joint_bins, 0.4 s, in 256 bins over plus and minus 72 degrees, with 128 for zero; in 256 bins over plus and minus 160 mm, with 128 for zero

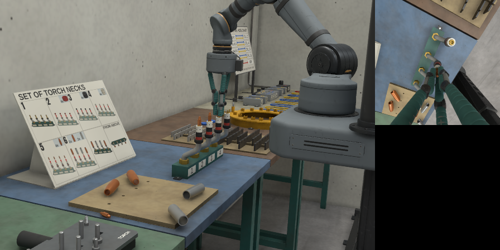R joints 83 -59 39 86 -17 64 161, 462 -327 174, 0 0 -100, -38 -93 0, 9. Torso joints 887. Base. Camera -125 1228 475, 40 -89 -21, -91 -42 3

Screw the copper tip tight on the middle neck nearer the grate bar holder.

128 128 128 128 128 128 123 48 128 128 128 128
